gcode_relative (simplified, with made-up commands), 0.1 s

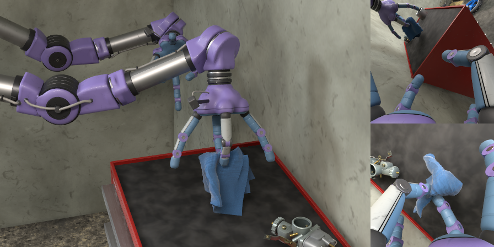R 778 -415 137, 0 -40 -92, -2 92 -40, 1, tips 0 -12 175, 116 0 177, 0 9 173, -116 0 177. L 720 104 128, -5 -96 -28, -99 7 -7, 60, tips 0 40 179, 146 0 157, 0 -40 179, -146 0 158. Camera 533 -1660 905, 11 88 -47, 99 -12 0

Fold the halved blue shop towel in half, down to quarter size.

T1 G91 G1 X0.0 Y0.0 Z0.0 A0.0 B0.0 C0.0 S0.0
T2 G91 G1 X0.0 Y0.0 Z0.0 A0.0 B0.0 C0.0 S60.4
